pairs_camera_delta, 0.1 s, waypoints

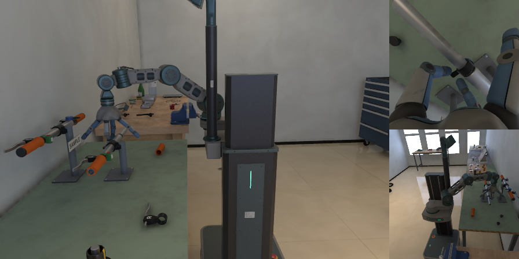R -384 46 1327, 2 97 25, 3 25 -97, 21, tips 0 -21 156, 122 0 139, 0 19 156, -123 0 139. Base. Camera 496, -2 -97 -26

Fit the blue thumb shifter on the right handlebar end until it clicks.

position x=+0 y=+9 z=+3 rotation rx=+0.3 ry=+0.5 rz=-2.0 grip=+8 thumb thumb_x=+0 thumb_y=-3 thumb_z=+2 index index_x=+2 index_y=+0 index_z=-1 middle middle_x=+0 middle_y=+5 middle_z=+2 ring ring_x=-1 ring_y=+0 ring_z=-1 | base forward=+0 left=+0 turn_left=+0.0
